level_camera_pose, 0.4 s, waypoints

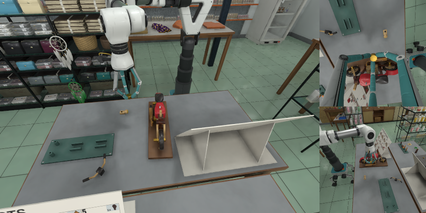R -139 410 495, 0 100 0, 56 0 83, 18, tips 0 -14 198, 15 9 199, -13 8 199. Base. Camera 1411, 0 69 72, 100 0 0
R465602374500600500556500583018t500500500i500500500m500500500 B500500500

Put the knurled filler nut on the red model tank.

R496598365500600500501500600003t500509497i483491494m517492494
